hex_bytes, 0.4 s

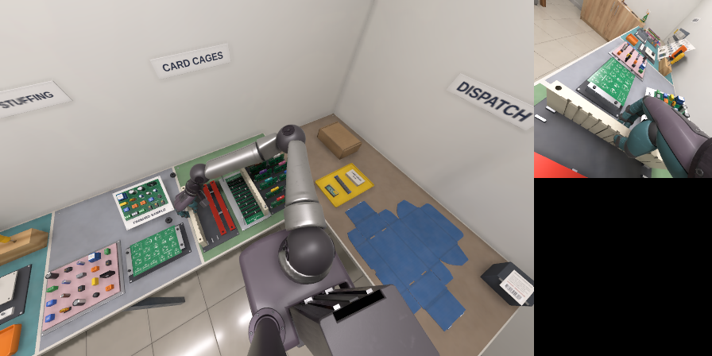R -336 749 307, 0 100 0, -88 0 -48, 13, tips 15 32 124, 23 60 126, 5 60 125, -10 40 61, -21 39 55. Base. Camera 825, 0 84 55, 100 0 0

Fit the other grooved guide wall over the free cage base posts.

7F17CF49C7FB7E8807FFF7FD8087F380080080080080080080280B7D77FC80E7E5800800800
